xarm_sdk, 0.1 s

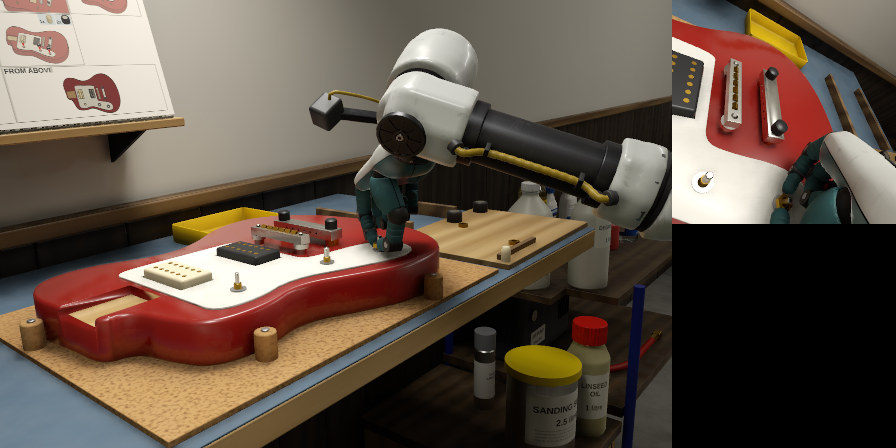R 505 -317 51, 0 0 -100, 58 -82 0, 7, tips 19 32 106, 18 62 109, 6 45 70, -10 42 61, -22 41 56. Base. Camera 343 369 258, 29 -93 -24, -96 -29 -4
arm.set_servo_cartesian([505.1, -316.7, 51.1, -180.0, 0.2, 35.1])
arm.set_gripper_position(61)
arm.move_thumb(18.6, 31.7, 106.1)
arm.move_index(17.8, 62.2, 108.5)
arm.move_middle(6.4, 45.0, 69.6)
arm.move_ring(-9.9, 42.1, 61.1)
arm.move_little(-21.8, 41.3, 55.6)
base.move(0.0, 0.0, 0.0)

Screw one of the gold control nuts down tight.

arm.set_servo_cartesian([505.4, -317.1, 51.0, -180.0, 0.2, 35.1])
arm.set_gripper_position(53)
arm.move_thumb(9.9, 32.3, 106.1)
arm.move_index(26.0, 60.5, 108.5)
arm.move_middle(6.3, 45.0, 69.7)
arm.move_ring(-9.9, 42.0, 60.8)
arm.move_little(-21.2, 41.3, 54.9)
base.move(-0.1, 0.1, 0.0)
